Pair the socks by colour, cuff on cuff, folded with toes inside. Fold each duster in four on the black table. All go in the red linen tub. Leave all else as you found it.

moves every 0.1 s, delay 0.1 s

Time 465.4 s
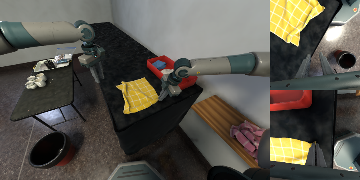C546 R541628351482598510526515405003e631542316 L446598366500600500455500411032e380525312 E494546

hold
L514510509500504500494e516505512
L527521520500507500488e530510522
L538530527500510500500
L540533530500511500494
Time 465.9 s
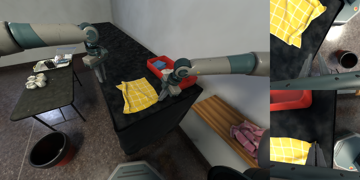C546 R541628351482598510526515405003e632542316 L451601369500600500451500413020e383526315 E494546

L537533527501511500500
L534532525501511499495
L529530521501511499500
L525530518501511500500
L520529514501511500500
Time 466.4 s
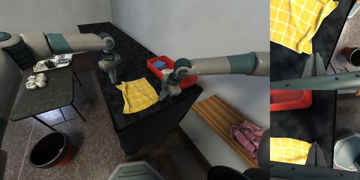C546 R541628351482598510526515405003e631542316 L463613378500600499440499420009e398534324 E494546

L516529511501510500500e521519510
L510529507501508500500
L507528505501505500503
L504526502501502500503
L503522501500501499497
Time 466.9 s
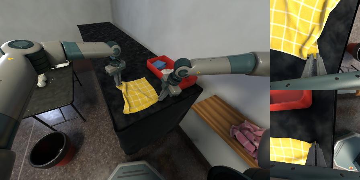C546 R541628351482598510526515405003e631542316 L470626383500600500430499428012e406541328 E494546

L501514500
hold
L498502499501500500497
L497502499
L493502498500499500506
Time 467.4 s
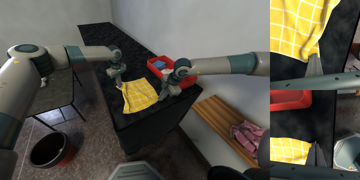C546 R541628351482598510526515405003e631542316 L470630384500600500430500429000e407545329 E494546

L489502497
L484502496
L481502495
L479502494
L479502494e485499494
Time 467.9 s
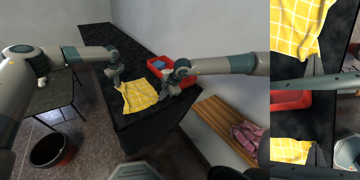C546 R541628351482598510526515405003e631542316 L466630383501600500430500428001e403545328 E494546

L479502494e487498495
L479502495
L481502495
L482502495
L485502496
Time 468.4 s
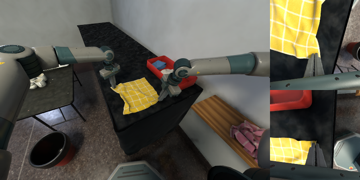C546 R541628351482598510526515405003e631542316 L460630381501600500430501428001e398544326 E494546

L488502496
hold
L494501497
L496494498
L497485498
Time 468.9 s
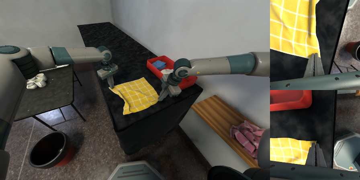C546 R541628351482598510526515405003e631542316 L457630381501600500430501428001e395544324 E494546

L498472499
L500460499
L500455499e501476497
L499457498500500500507
L498465495500497500500
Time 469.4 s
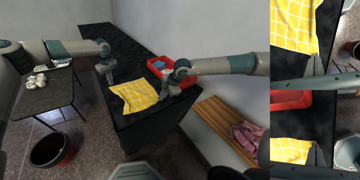C546 R541628351482598510526515405003e631542316 L456619381500600500430500428004e394539323 E494546

L496472491500494500506
L494477483500491500500
L491480475500489500505
L487482465500489500500
L484483458500489500505e472484480
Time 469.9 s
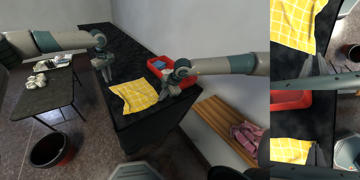C546 R541628351482598510526515405003e631542316 L455609377500600500436500423019e391532320 E494546

L481486450500489500500
L479488444499489500506
L477491437499489500500
L477494436499489500500
L482496451499492500500e471495475
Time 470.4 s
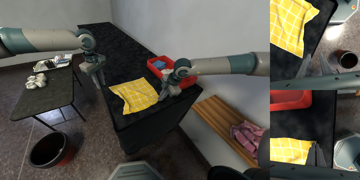C546 R541628351482598510526515405003e631542316 L447603356500600501450501414030e377526311 E494546

hold
L495499487
hold
hold
hold
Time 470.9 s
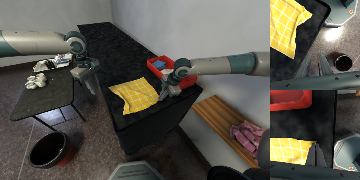C546 R541628351482598510526515405003e631542316 L443603346500600500454500411030e370525304 E494546

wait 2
L521502489500499500500
L542505478501498500503
L559509470501497500500
L563511468501497500500e542495530
L561513469500497499500e544496529
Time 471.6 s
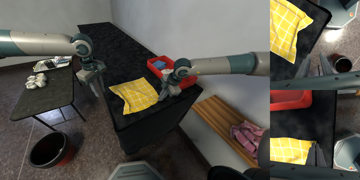C546 R541628351482598510526515405003e631542316 L453604342500600500456500410033e375524309 E494546

L556514470500497499500
L551515472500497499500
L545516475500496499503
L538517479
L531518483501496499500
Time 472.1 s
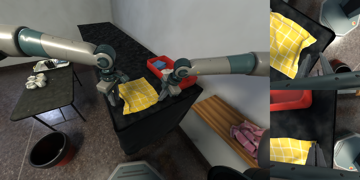C546 R541628351482598510526515405003e631542316 L474610331500600501460501408036e392523319 E494546

L523518487501497499500
L516520491501497499500
L509523494
L504526497
L501529498e504519506
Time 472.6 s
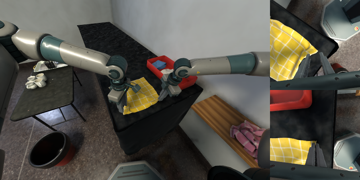C546 R541628351482598510526515405003e631542316 L483618326500600502464502407036e402527324 E494546

L500531499e505521506
L499528499e504519505
L500523499e502516504
hold
L499507499
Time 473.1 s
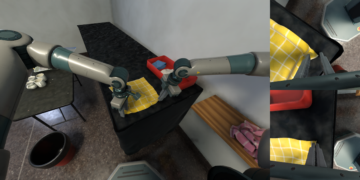C546 R541628351482598510526515405003e631542316 L484629326501600502464502407036e403534326 E494546

L499502497
L498502495
L497502492
L495502488
L493501484
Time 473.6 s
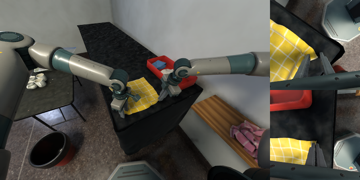C546 R541628351482598510526515405003e631542316 L484630325501600503464503407036e403535327 E494546

L492502481
L492502482
L493502482
L494502485
L495502487
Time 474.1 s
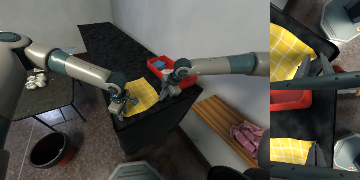C546 R541628351482598510526515405003e631542316 L482630320501600503464503407036e401535326 E494546

hold
hold
hold
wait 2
L498502496499500500496
L498501498
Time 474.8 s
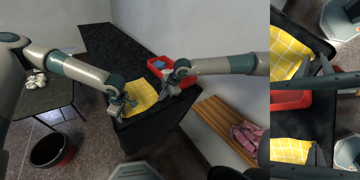C546 R541628351482598510526515405003e631542316 L481630318501600503464503407036e401535326 E494546

L499501499499500500490
L500501501
L500501502499500501494
L500501503
L500501503499500501494
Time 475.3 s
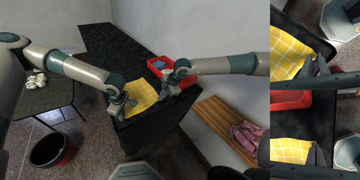C546 R541628351482598510526515405003e631542316 L481630318502600502465503407021e401535326 E494546

L500501503500500500500
L500501503500500500495
hold
L500501501
L500502501
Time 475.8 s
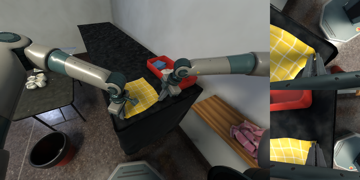C546 R541628351482598510526515405003e631542316 L482630320501600502464502407009e401535326 E494546

hold
hold
L499501501500500500497
hold
hold
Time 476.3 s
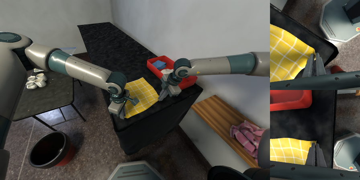C546 R541628351482598510526515405003e631542316 L482630320501600502464502407007e402535326 E494546

L499502500500500500505
L499502500500500500495
hold
hold
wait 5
R498492500500498501500 L499493502501496497500
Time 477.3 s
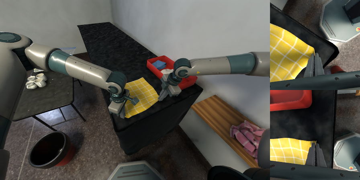C546 R541628351482598510526515405003e631542316 L482630321501600502464502407002e401535326 E494546

R497485501500496501500 L498484504502492494500
R496478503500494502500 L497476507504489491500
R495475504499493502500 L497471507504488490500
R494474506499492502500 L496471508504488490500e469487483
R494474507499492502500 L496470510504488490500
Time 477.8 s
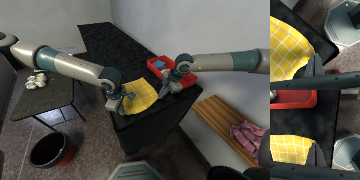C546 R540622352479597508531515406003e632540315 L482623323509599506475508403002e395533323 E494546

R493474508499492502500 L495471511504487489500
R492473509499493502500e493487504 L495471513503487489500
R492472510499495501500e490485506 L494470514502487489500
R491470512499497500500 L493470514500487490500
R491469514 L492469515499487490500
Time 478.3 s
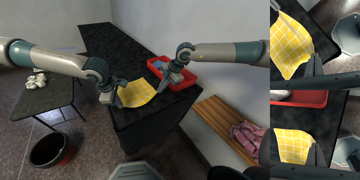C546 R538612356476597505540514409003e630536316 L480612328522597512494514401002e384529316 E494546

R491468516498499499500 L491468517499487491500
R490468518 L490468519499487491500
R490469520498499499500 L489469520499487491500
R489471521498500499500 L489472521498487490500
R488475522498499499500 L489475521498487490500
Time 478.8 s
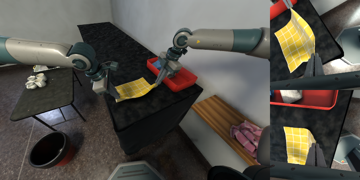C546 R534600363477597502541512409003e625530319 L477600335531594515512512401002e374527308 E494546

R488479522497499499500 L488479522498487491500
R488482522497499498500 L488482522498488493500
R488484522497499498500 L488485522498489494500
R489486523497499498500 L488486523498490494500e492501492
R488487524497499498500 L488488524498491494500
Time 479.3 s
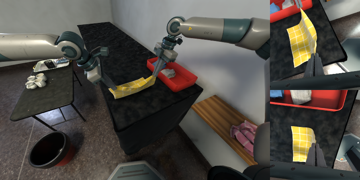C546 R530593372479598498542507410003e616527325 L472593344538591518529506405002e367528303 E494546

R488489525496500498500 L487489525498491494500
R487491525496500498500e465495517 L487491525498490494500
R487493525497499498500 L487493525498490495500
R491495518498499498500 L491495518499493496500
R495497510 L495497510
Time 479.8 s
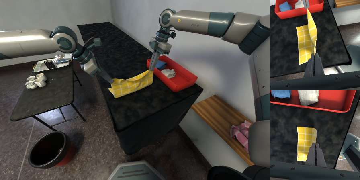C546 R526589381481598492543501410003e604525331 L468590353543588520540501408002e364529300 E494546

hold
hold
hold
hold
hold
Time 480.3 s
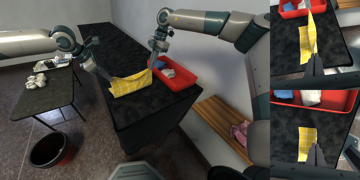C546 R525589383482598492543500410003e601524333 L467589355544588521543500410002e363530299 E494546

hold
hold
hold
hold
hold
hold
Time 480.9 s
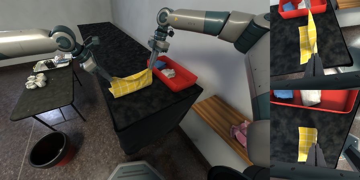C546 R525589383482598492543500410003e601524333 L467589355544588521543500410002e363530299 E494546

R500500499 L500500500
R500507500499500500500 L498507501499497501500
R500514502498500499500 L497514503498495501500
R500520504 L495520505496493501500
R499523505497499499500 L494523507496493501500
R498523506 L493523507496492501500
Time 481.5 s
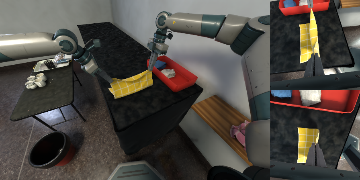C546 R524593384483598490543498410003e600526334 L466593357542588521547498412002e364531300 E494546

R498523506497499499500 L493523507496492502500e504506506
R497521508498500498500 L493522508495491503500
R496521509498500497500 L493521510493489503500
R495521511499499496500 L493521511492488504500
R494520512499499496500 L493520513491488504500
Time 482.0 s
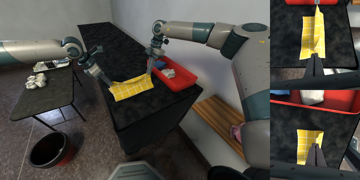C546 R523602388485598486544494410003e595531337 L463602360537591519558493419002e365534303 E494546

R493520513499499496500 L493519513491488504500
R493519514498500497500 L494519514491488504500
R493518514498500497500 L494518513491487504500
R493518513499500497500 L495518513491487504500
R494517512500499496500 L494517512491487504500
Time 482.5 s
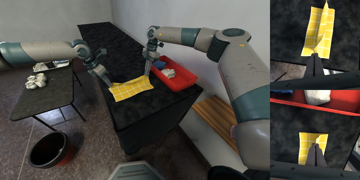C546 R521610393490598483544489411003e586536340 L460610366530595512571487430002e371536308 E494546

R494517512500499496500 L494517512491488503500
R495516511500500496500 L494516512491488503500e516505513
R494516511500500496500 L495516511491488503500e518505514
R495515510501500496500 L495515511491488503500
R495515510 L495514510492488503500
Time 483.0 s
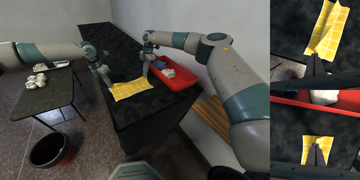C546 R518617398495598483544487411003e576540343 L458617371524597505582482445002e377537313 E494546

R496515509501500497500 L495514509492488503500
R496514508501500497500 L496514509492488503500
R496514508501500496500 L496514508493489503500
R496514507 L496514507494491503500
R497514507501500497500 L497514506495493502500
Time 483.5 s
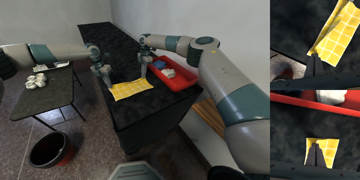C546 R516623402499599483544485411003e568544344 L456623374520598497590480460002e383540317 E494546

R497513505 L497513506496495502500
R498508504501500498500 L498509504497496501500
R499504501 L499505502
hold
hold
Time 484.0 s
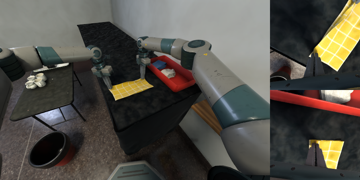C546 R515627404502599484543485411003e563547345 L455627376519598493592480467002e386543319 E494546

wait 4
R501500498
hold
hold
R501499499
hold
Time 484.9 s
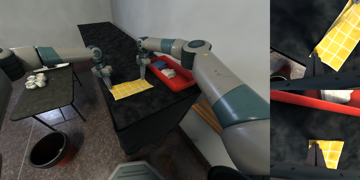C546 R516627404502599484543485411003e563547345 L455627377519598494592480467002e386543319 E494546

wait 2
R500500500504503500510 L499499500501500503510
R500500501508505501513 L497500500502500505514
R500500503511508502500 L496500501503500508500
R499500504512509502508e521489497 L495500501503500508508
R498500505513510502500 L495500501503500509500e513490506
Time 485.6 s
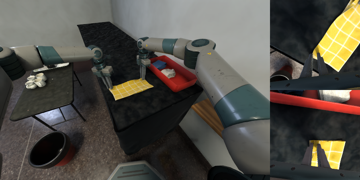C546 R516627404501599490540490409016e567546344 L454627377515599495593484467016e387542320 E494546

R497500506512509502500 L493501501503500508500
R497500507509507502500 L492500502502500506500
R497499509 L490500503
R496500513 L487500503
R494500517501500500500 L485500504500500501500
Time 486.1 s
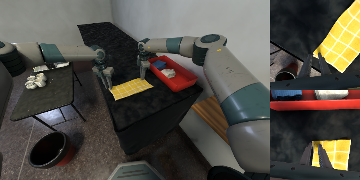C546 R514628407499600504529504404024e573542344 L452628378506600498594494466024e389538321 E494546

R494500519 L484500504
R494499519 L485500504
R496499516 L487499504
R496498512 L490498503
R498492507 L494492502
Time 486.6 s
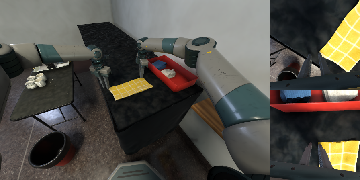C546 R513628414499600505529505404024e565545345 L447628380505600498594495466024e387539320 E494546

R498483503 L497483500
R500471501 L499471499
R501461499 L500461499e501480497
R501457498 L500457499
R501457499500501500500 L500457499
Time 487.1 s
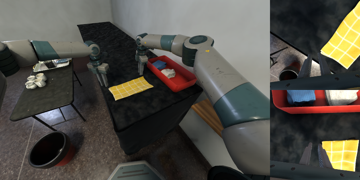C546 R512622417499600505529505405024e563542344 L444622380505600498594495466024e386536318 E494546

R501464498499504500500 L499463497500502500500
R501469498499508500503 L498470496500504501503
R501475496499511500500 L495474492500506501500
R502476495499513500500 L493477489500507501503
R503477493499513500500 L490478484501507501500
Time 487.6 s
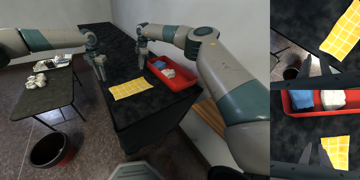C546 R512608416499600504523504403027e562535344 L444608380504600498593495463027e386529316 E494546

R503478492499513500500 L487478480501507501500e486487487
R504479490499513500500 L484479475501507501500
R504480489499513500504 L482481471500507501500
R505482488499513500500 L479482467500507501503
R505484487499513500500 L477484465500507501500
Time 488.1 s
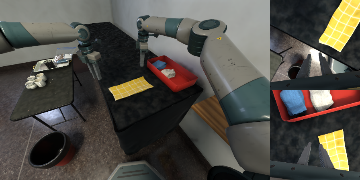C546 R513600414500600503506503400031e564530343 L438600372503600499589497455028e379524310 E494546

R505485486499513500500 L475485461500507501500
R506487485499513500500 L473486458500507501500
R507489484498513500500 L471488455500507501500e468495466
R507490483498513500503 L469490452500507501503
R507493482498513500500 L468493450500507501500
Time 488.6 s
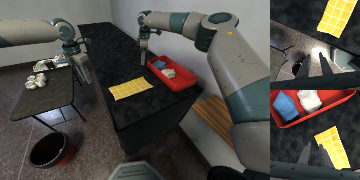C546 R515595409500600502488502401031e569525341 L428595358502600500584499446031e366521299 E494546

R507495482499513500500 L468495450500506501500
R505496486 L476497463
L486498478499503501500
hold
R502500499
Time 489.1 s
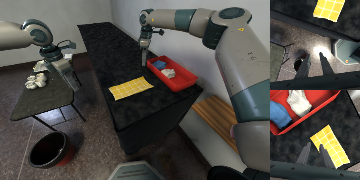C546 R517592404500600501474501403034e574522340 L418593343501600501581500441034e354522285 E494546

hold
hold
hold
hold
L501499499
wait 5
L502498499
hold
hold
R483503487500506500500 L501499499
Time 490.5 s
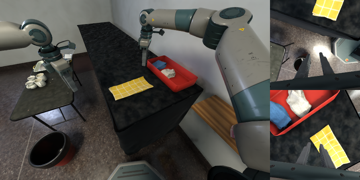C546 R517593403500600500474500404034e574522340 L417593341500600500580500440034e354522284 E494546

R464506474501510500500e483494501
R449509464501514499500
R444510461501516499500
R445511461501516499500
R447513463501516500500
